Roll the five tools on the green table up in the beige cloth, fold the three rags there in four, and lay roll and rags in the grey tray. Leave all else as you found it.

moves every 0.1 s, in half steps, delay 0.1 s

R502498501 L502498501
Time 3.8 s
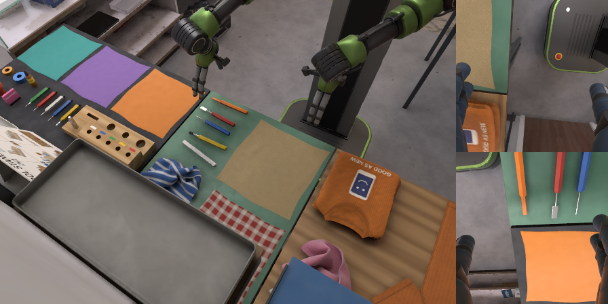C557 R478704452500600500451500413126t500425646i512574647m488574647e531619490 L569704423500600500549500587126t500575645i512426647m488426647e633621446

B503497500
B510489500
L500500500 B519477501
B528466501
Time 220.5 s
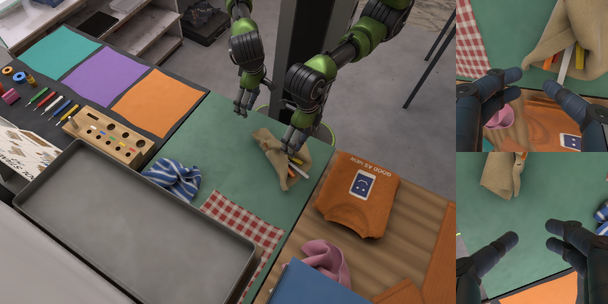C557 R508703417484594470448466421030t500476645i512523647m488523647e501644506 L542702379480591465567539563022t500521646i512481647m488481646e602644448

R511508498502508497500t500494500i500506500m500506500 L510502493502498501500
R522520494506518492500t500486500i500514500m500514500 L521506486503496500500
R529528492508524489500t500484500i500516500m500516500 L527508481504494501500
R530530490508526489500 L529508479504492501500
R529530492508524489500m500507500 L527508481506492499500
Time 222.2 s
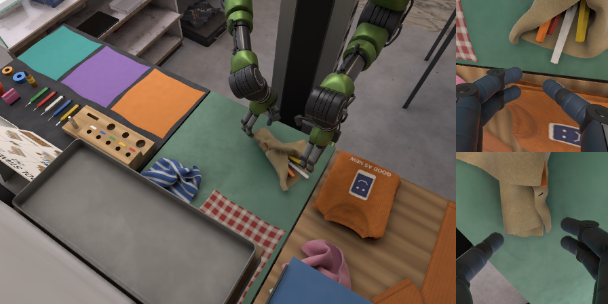C557 R520723413495600493416492446063t500459645i512539647m488540647e502644491 L554707370484594471561533572022t500521646i512481647m488481646e599645446

R503526500506504495500 L508504496501500498500
R503526500505506496500 L507504498501500498500
R503524500505504496500 L504504498501500498500
R500518503
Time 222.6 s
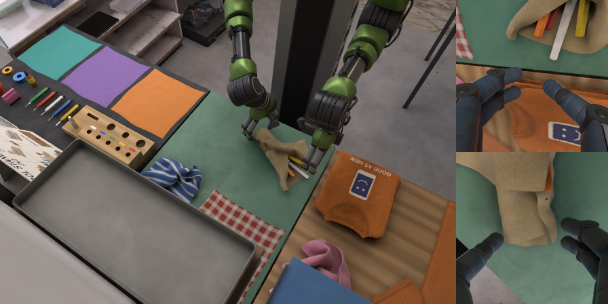C557 R520727413498600496415496448063t500459645i512539647m488540647e502644488 L556708369484595472561532573022t500521646i512481647m488481646e599645445

L502500501
hold
hold
hold
Rt500505500i500495500m500495500
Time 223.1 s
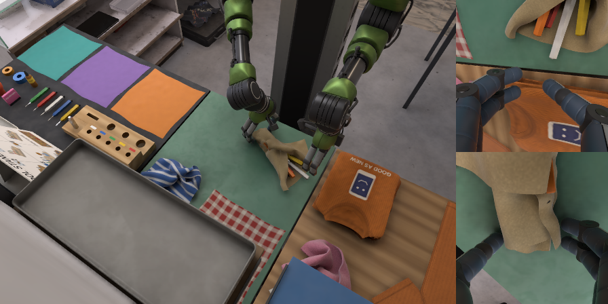C557 R520729413499600498414498449063t500459645i512539647m488540647e502644487 L556708368485595472561531573022t500521646i512481647m488481646e599645445

hold
Rt500505500i500495500m500495500
Rt500505500i500495500m500495500
Rt500505500i500495500m500495500
Rt500505500i500495500m500495500
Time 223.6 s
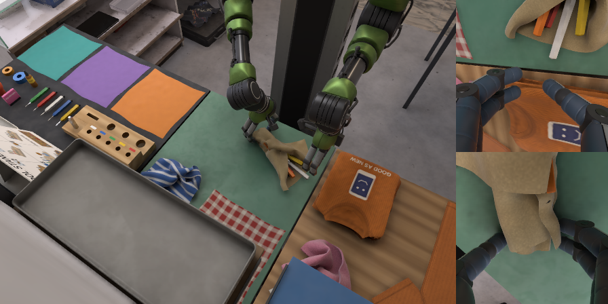C557 R520729413499600498414498449051t500466646i512534647m488534647e502644487 L556708368485595472561531573022t500521646i512481647m488481646e599645445

Rt500505500i500495500m500495500
Rt500505500i500495500m500494500
Rt500505500i500495500m500494500
Rt500505500i500495500m500494500
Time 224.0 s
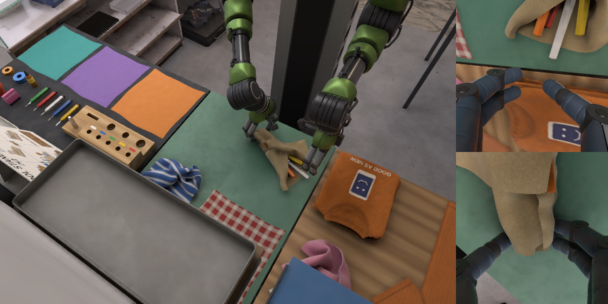C557 R520729413499600498414498449041t500471646i512529647m488529647e502644487 L556708368485595472561531573022t500521646i512481647m488481646e599645445

Rt500505500i500495500m500494500
Rt500505500i500495500m500494500
Rt500505500i500495500m500494500
Rt500505500i500495500m500494500
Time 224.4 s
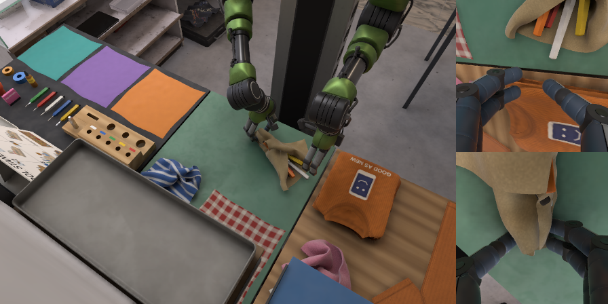C557 R520729413499600498414498449027t500477646i512522647m488521647e502644487 L556708368485595472561531573022t500521646i512481647m488481646e599645445

Rt500505500i500494500m500494500
Rt500505500i500494500m500494500
Rt500505500i500494500m500494500
Rt500505500i500494500m500494500
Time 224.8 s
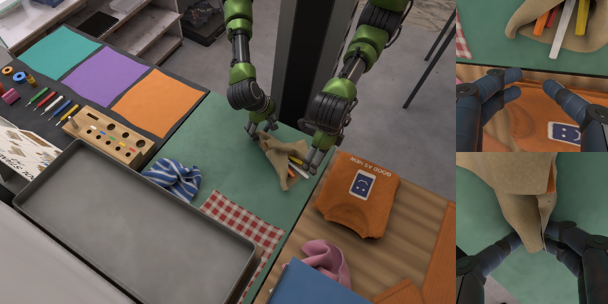C557 R520729413499600498414498449016t500483646i512516647m488515647e502644487 L556708368485595472561531573022t500521646i512481647m488481646e599645445

Rt500505500i500494500m500494500
Rt500506500i500494500m500494500
Rt500506499i500493499m500494499
Rt500506499i500493499m500493499
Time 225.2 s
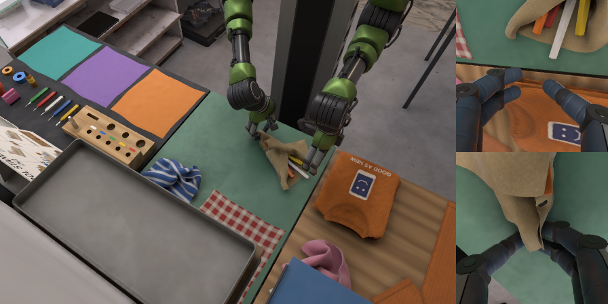C557 R520729413499600498414498449004t500488646i512511647m488508647e502644487 L556708368485595472561531573022t500521646i512481647m488481646e599645445

Rt500506499i500493499m500494499
Rt500505500m500494500
Rt500501499i500493499
Rt500503499i500496499m500497499
